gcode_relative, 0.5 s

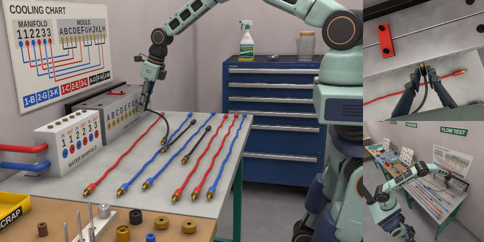R 723 -177 75, 34 0 -94, 0 -100 0, 22. Base. Camera 185 1081 398, 28 -92 -28, -96 -28 -3

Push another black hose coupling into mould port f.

G91 G1 X-5.2 Y2.9 Z20.6 A-0.4 B0.0 C2.9 S22.9
